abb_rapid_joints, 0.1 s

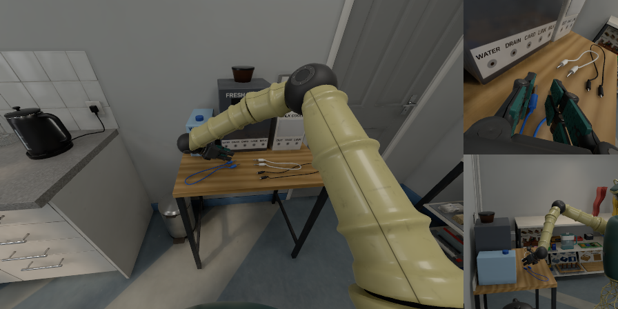R joints 118 -1 51 90 83 97 139, 810 26 70, 44 -71 -55, -85 -53 0, 28. Torso joints 525. Camera 138 0 541, 82 0 -57, 1 -100 0
MoveAbsJ [118.3,-1.0,51.1,90.0,83.3,96.8,139.0], vmax, fine, tool0;
g_MoveTo 27.8;
Set_torso [525.4];

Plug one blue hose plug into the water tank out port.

MoveAbsJ [117.0,-3.3,48.5,89.5,81.0,97.8,140.8], vmax, fine, tool0;
